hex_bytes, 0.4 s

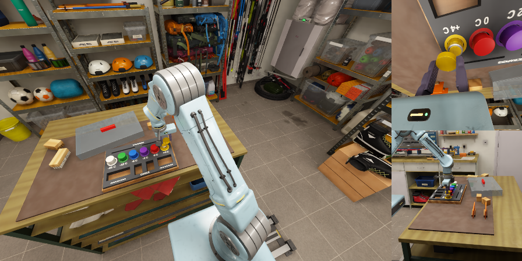R -175 579 501, 0 100 0, -94 0 -34, 36. Base. Camera 672, 0 71 70, 100 0 0

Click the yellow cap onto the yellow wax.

82B8BC86A800800800A30800800800
